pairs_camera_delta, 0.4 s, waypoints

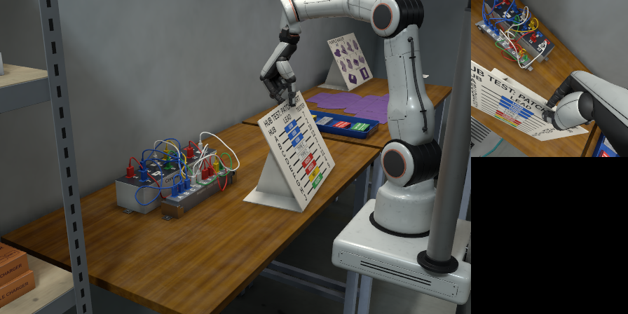R 175 -177 1681, 43 90 12, -80 31 52, 0, tips 22 59 176, 24 79 178, 9 64 89, -14 61 80, -31 59 72. Base. Camera 1560, 1 -93 -36

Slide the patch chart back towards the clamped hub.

position x=-21 y=-6 z=+14 rotation rx=+0.3 ry=-3.7 rz=-0.9 thumb thumb_x=+1 thumb_y=+8 thumb_z=-2 index index_x=+1 index_y=-9 index_z=-3 middle middle_x=+0 middle_y=+0 middle_z=+0 ring ring_x=+0 ring_y=+0 ring_z=+0 little little_x=+1 little_y=+0 little_z=+0
